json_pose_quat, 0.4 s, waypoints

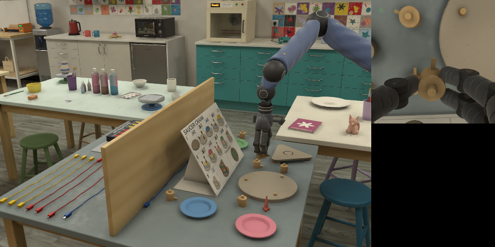R 650 -48 112, 0 -1 -100, -1 100 -1, 23, tips 0 -28 176, 15 17 178, -15 20 178. Base. Camera 174 1440 786, 48 -81 -34, -87 -50 -2
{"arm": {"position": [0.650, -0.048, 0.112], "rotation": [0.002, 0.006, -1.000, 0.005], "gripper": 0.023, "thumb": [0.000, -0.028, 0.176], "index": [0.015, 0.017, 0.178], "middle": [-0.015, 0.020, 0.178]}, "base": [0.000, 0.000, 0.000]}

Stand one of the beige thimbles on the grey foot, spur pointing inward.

{"arm": {"position": [0.683, 0.087, 0.104], "rotation": [-0.001, 0.070, -0.998, 0.002], "gripper": 0.010, "thumb": [0.000, -0.017, 0.173], "index": [0.015, 0.010, 0.175], "middle": [-0.015, 0.010, 0.175]}}
